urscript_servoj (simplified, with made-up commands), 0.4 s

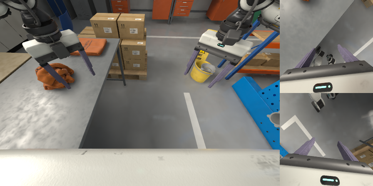R joints 94 54 -78 106 -82 105 -82, 434 -258 225, -2 0 -100, 70 71 -1, 100. L joints 111 55 -97 109 -76 96 -81, 423 255 232, 0 0 -100, 71 -71 0, 100. Torso joints 365. Base. Head 0 55. Camera 142 0 523, 57 0 -82, 0 -100 0
right: servoj([1.6408, 0.9375, -1.3545, 1.8444, -1.4375, 1.8271, -1.4358])
right: rq_move(55)
left: servoj([1.9288, 0.9630, -1.6880, 1.9008, -1.3188, 1.6736, -1.4146])
left: rq_move(57)
set_torso([0.365])
set_base([0.000, 0.000, 0.0000])
set_head([0.0008, 0.9583])

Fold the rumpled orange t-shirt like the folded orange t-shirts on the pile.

right: servoj([1.6410, 0.9382, -1.3543, 1.8460, -1.4373, 1.8271, -1.4350])
left: servoj([1.9292, 0.9640, -1.6878, 1.9024, -1.3188, 1.6736, -1.4139])
set_base([0.115, 0.000, -0.0038])
set_head([0.0030, 0.9580])
